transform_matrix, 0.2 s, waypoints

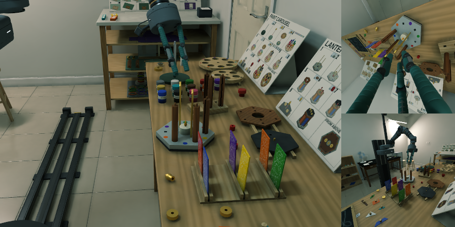R 689 -36 1030, 22 -56 -80, -37 72 -60, 31. Base. Camera 564 -1033 1360, 9 90 -43, 100 -10 0
matrix: -0.904 -0.366 0.220 0.689 -0.424 0.715 -0.555 -0.036 0.046 -0.596 -0.802 1.030; gripper: 0.031
base: 0.000 0.000 0.000

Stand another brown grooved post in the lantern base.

matrix: -0.836 -0.466 0.289 0.719 -0.548 0.683 -0.484 0.008 0.028 -0.563 -0.826 1.031
